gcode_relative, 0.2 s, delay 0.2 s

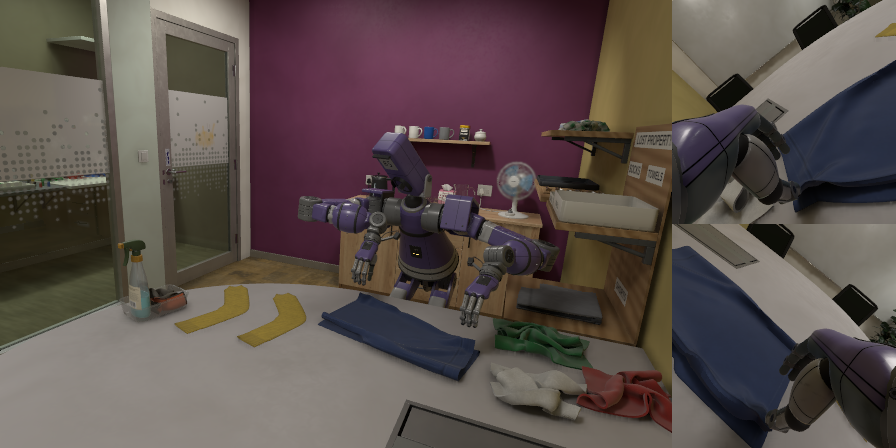R 443 -39 95, 9 0 -100, 99 6 9, 50, tips 15 15 124, 21 79 125, 4 79 125, -13 80 122. L 558 354 96, 23 -4 -97, -96 15 -23, 39, tips 15 -20 125, 21 -74 126, 4 -74 125, -13 -75 122. Base. Camera 1703 565 617, -84 -49 -22, -51 86 4

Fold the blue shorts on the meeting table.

T1 G91 G1 X4.6 Y6.4 Z10.9 A-0.1 B0.4 C5.6 S59.9
T1 M100 (thumb) -0.1 -1.1 0.0
T1 M100 (index) 0.0 0.8 0.0
T1 M100 (middle) 0.0 0.8 0.0
T1 M100 (ring) 0.0 0.8 0.0
T2 G91 G1 X-6.3 Y-6.6 Z11.0 A0.6 B1.5 C-6.1 S53.2
T2 M100 (thumb) 0.9 3.3 0.0
T2 M100 (index) 0.0 -3.2 0.0
T2 M100 (middle) 0.0 -2.2 0.0
T2 M100 (ring) 0.0 -3.1 0.0
